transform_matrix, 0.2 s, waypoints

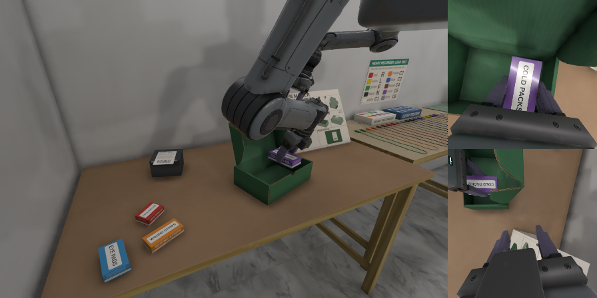R 374 -202 245, 18 37 -91, 98 0 19, 56. L 276 -20 97, 42 -6 -91, -14 -99 0, 57. Base. Camera -57 675 461, 62 -67 -41, -73 -68 -1
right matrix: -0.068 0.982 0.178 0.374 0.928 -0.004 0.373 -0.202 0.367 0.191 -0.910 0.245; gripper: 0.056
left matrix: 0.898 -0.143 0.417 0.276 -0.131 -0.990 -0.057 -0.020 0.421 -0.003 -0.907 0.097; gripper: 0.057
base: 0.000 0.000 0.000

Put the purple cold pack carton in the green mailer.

right matrix: -0.065 0.983 0.171 0.373 0.929 -0.003 0.369 -0.202 0.364 0.183 -0.913 0.245
left matrix: 0.895 -0.143 0.422 0.280 -0.129 -0.990 -0.061 -0.021 0.427 0.000 -0.904 0.057; gripper: 0.051
